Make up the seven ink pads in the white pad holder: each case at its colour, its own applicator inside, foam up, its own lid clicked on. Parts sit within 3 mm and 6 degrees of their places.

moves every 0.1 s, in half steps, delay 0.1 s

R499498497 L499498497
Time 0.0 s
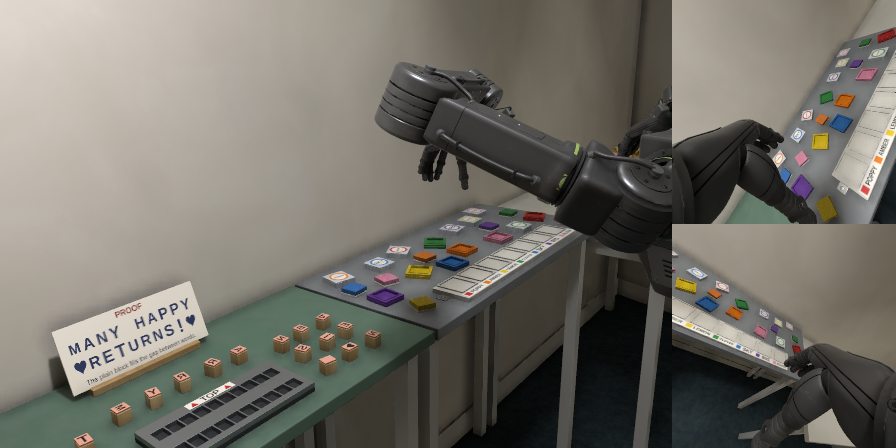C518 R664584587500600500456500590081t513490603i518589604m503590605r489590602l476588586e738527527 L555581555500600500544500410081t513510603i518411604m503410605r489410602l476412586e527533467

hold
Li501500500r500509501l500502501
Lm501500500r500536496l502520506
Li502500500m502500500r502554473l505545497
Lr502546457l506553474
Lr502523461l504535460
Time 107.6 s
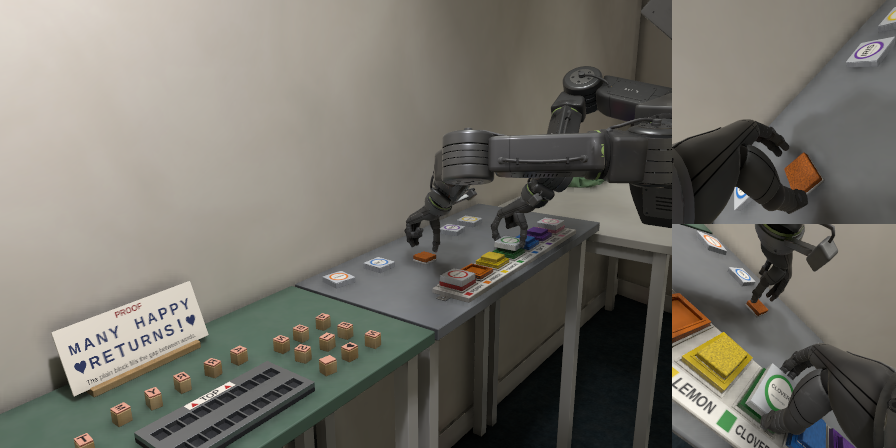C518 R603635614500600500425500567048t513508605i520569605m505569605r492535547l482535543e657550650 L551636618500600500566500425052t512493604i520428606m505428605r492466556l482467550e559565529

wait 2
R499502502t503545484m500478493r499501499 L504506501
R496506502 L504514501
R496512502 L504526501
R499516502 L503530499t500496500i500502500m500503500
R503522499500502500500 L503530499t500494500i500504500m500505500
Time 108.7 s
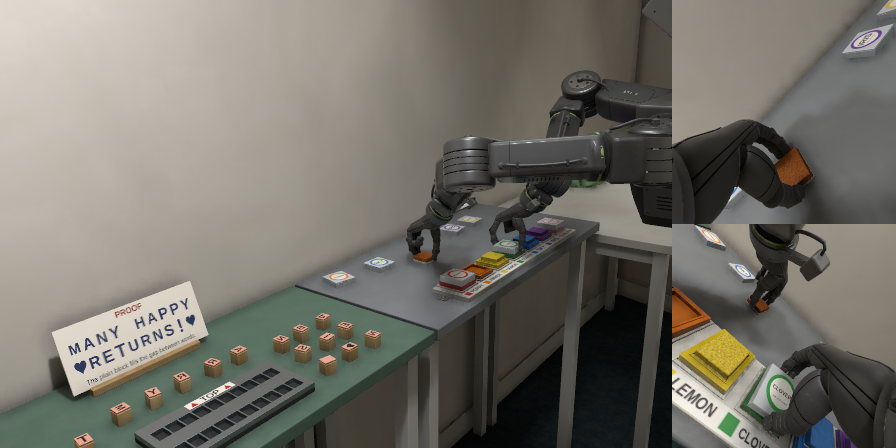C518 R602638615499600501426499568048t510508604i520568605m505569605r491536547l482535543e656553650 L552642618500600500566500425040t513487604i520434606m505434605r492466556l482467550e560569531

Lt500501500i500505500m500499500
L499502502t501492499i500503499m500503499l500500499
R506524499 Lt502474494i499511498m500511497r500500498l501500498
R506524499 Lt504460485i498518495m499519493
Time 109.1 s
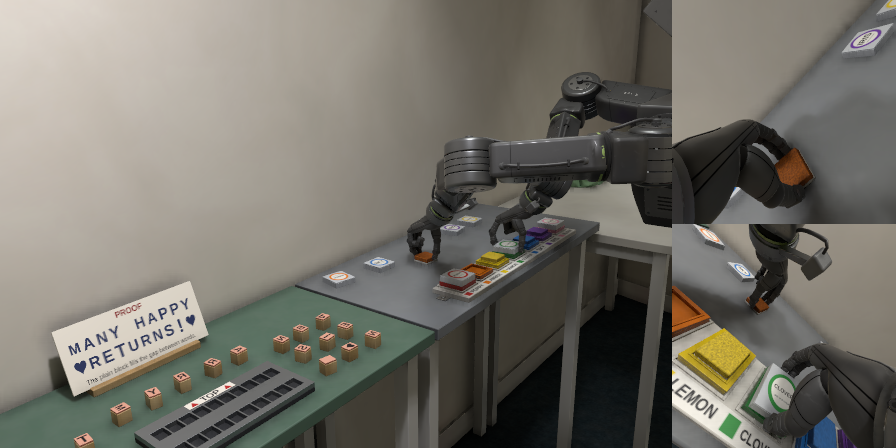C518 R601638615499600501427499568048t509507604i520567605m505568604r491536547l482535543e656553650 L552642618500600500566500425038t513486604i520436605m505436605r492466555l482467550e560569531

Lt505458482i498521494m499521492r500500497l501500498
R506522499 Lt505458482i498523494m499522492l501500498
R506512499 Lr500500498
R506502499e498494496 Lr500500498l500500498
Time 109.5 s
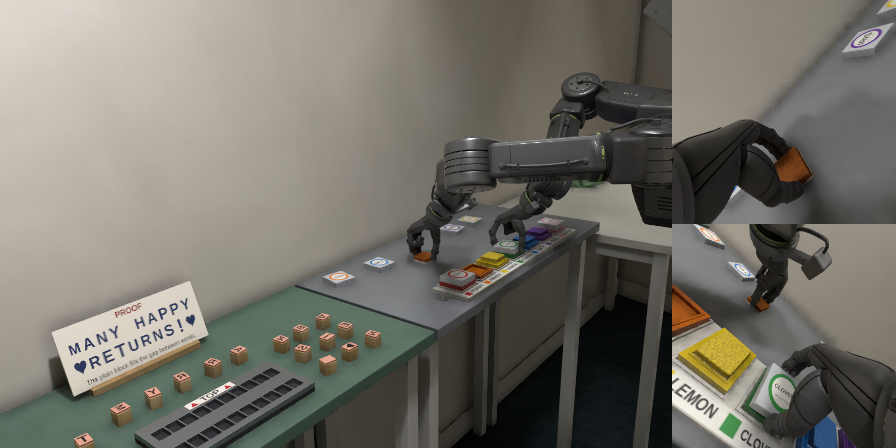C518 R601639615499600501427499568048t509507604i520567605m505568604r491536547l482535543e656554650 L551642618500600500566500425036t513484604i519436605m505436605r492466552l483467547e560569531

R506494499498498499500 Lt504458481i498523493r500500498l500500498
R507486497
R507476497 Lr500500498l500500498
R507470497500498500500
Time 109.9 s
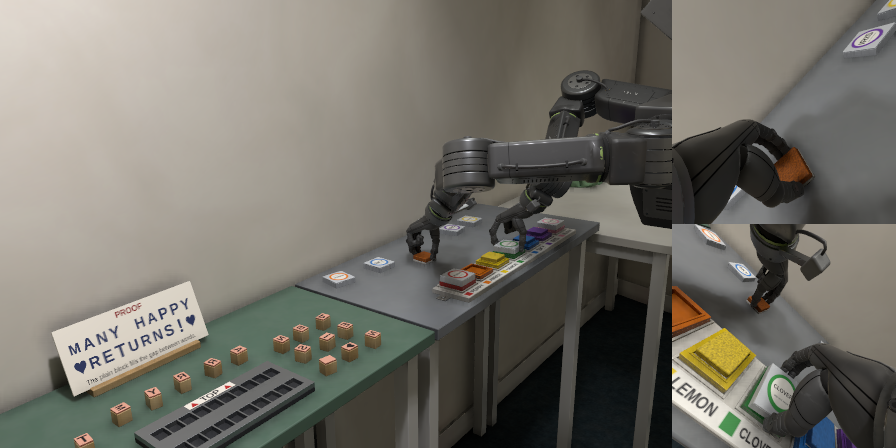C518 R602637615500600500426500567048t509507604i520567605m506569604r491536547l482535543e656551650 L551642618500600500566500425035t513485604i519436605m505436605r492466550l482467545e560569531

R505476496
Lr500499498l500499499
hold
hold
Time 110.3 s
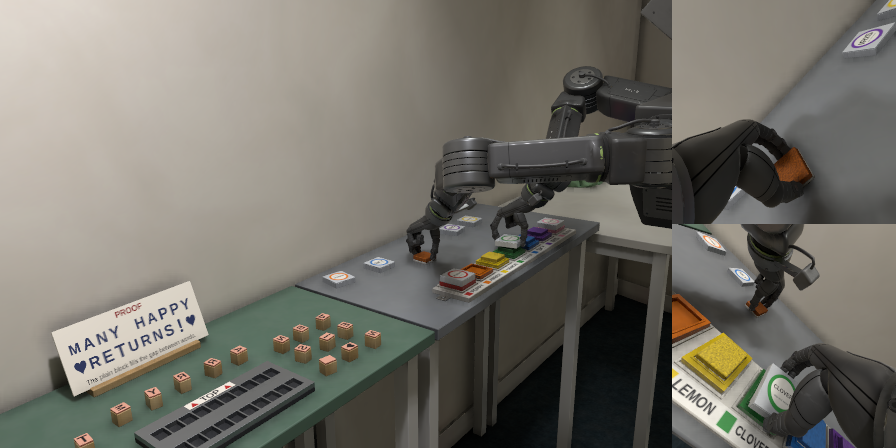C518 R602634614500600500426500567048t509507604i520567605m506569604r491536547l482535543e657550650 L551642618500600500566500425035t512484604i519436605m505436605r492466548l482466544e560569531

hold
R499502502501506503500
R499506502502510504500 Lt505458481r499499499l500499499
R499516502502510504500
R499526502
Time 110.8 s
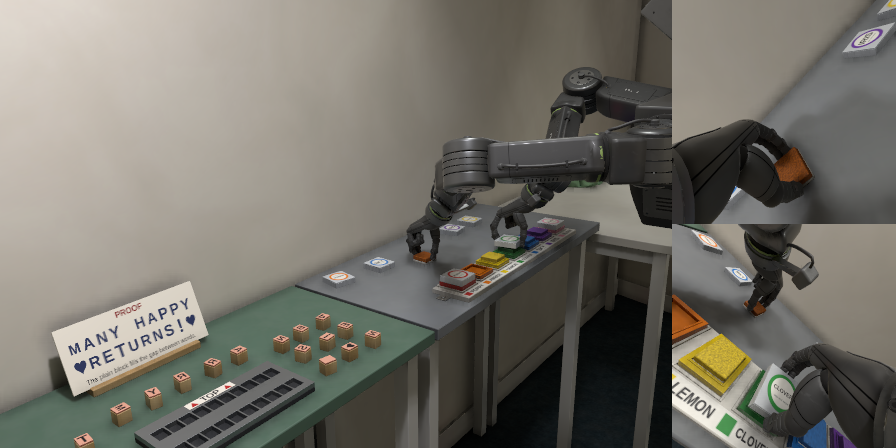C518 R602635614498600501428498570048t509507604i520567605m506569604r491536547l482535543e656551650 L551642618500600500566500425035t512484604i519436605m505436605r491465547l482465543e560569531

R500532500
R503534499
R503530499500498500500e492516497
R504530498
